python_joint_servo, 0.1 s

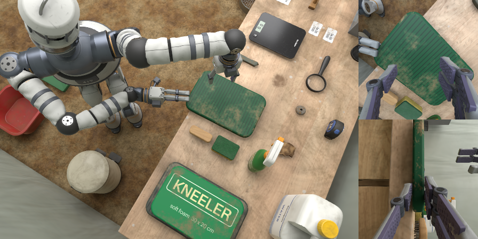R joints 98 -23 72 89 -25 46 19, 274 385 -9, 32 95 0, 0 0 100, 20. L joints 157 1 -86 82 42 -92 -83, 288 519 134, 0 0 -100, 0 100 0, 70. Torso joints 392. Camera 658 263 1001, -28 7 -96, 26 97 -1
right.servo_j([1.706, -0.409, 1.251, 1.549, -0.431, 0.798, 0.330])
right.gripper.move(0.020)
left.servo_j([2.748, 0.025, -1.499, 1.434, 0.740, -1.605, -1.443])
left.gripper.move(0.070)
torso.move(0.392)

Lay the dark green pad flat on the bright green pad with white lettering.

right.servo_j([1.731, -0.403, 1.266, 1.569, -0.403, 0.802, 0.319])
right.gripper.move(0.011)
